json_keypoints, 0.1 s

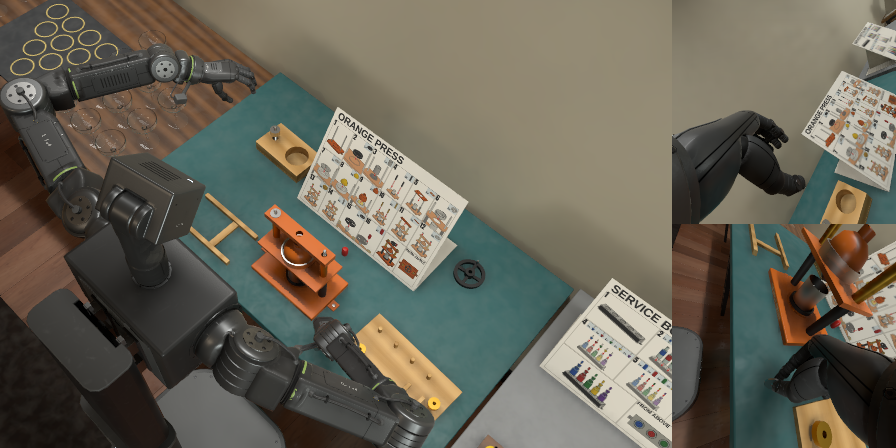R 338 -169 38, -14 -9 -99, 65 74 -16, 0, tips 12 34 104, 15 43 105, 6 38 53, -8 35 47, -18 35 43. L 560 313 376, 35 -25 -90, -74 52 -43, 48, tips 12 -9 105, 17 -70 106, 3 -70 106, -11 -70 102, -23 -72 92. Base. Camera -141 -567 1622, 41 32 -85, 68 -73 5
{"right": {"points": [354.4, -157.9, 156.7, 331.0, -176.2, 40.0, 344.1, -161.5, 36.8], "thumb": [12.3, 33.7, 104.0], "index": [14.6, 43.2, 105.3], "middle": [5.5, 37.6, 53.1], "ring": [-8.2, 35.4, 47.3], "little": [-18.4, 34.7, 43.2]}, "left": {"points": [518.3, 342.0, 484.8, 535.2, 330.2, 361.8, 585.5, 294.8, 390.9], "thumb": [12.4, -9.1, 104.5], "index": [17.5, -69.9, 105.7], "middle": [3.2, -69.8, 105.6], "ring": [-10.6, -69.6, 102.3], "little": [-23.1, -72.0, 91.9]}, "base": [0.0, 0.0, 0.000]}

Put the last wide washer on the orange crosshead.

{"right": {"points": [391.2, -147.6, 154.3, 354.0, -170.1, 42.0, 369.3, -158.4, 36.4], "thumb": [13.6, 43.2, 100.7], "index": [15.3, 34.2, 101.9], "middle": [5.5, 37.7, 53.0], "ring": [-8.2, 35.5, 47.0], "little": [-17.8, 34.0, 43.8]}, "left": {"points": [518.1, 342.2, 484.8, 535.0, 330.5, 361.8, 585.3, 295.1, 390.9], "thumb": [12.5, -9.3, 104.6], "index": [17.5, -70.4, 105.7], "middle": [3.2, -70.6, 105.6], "ring": [-10.6, -70.4, 102.3], "little": [-23.1, -72.0, 91.6]}, "base": [0.0, 0.1, 0.000]}
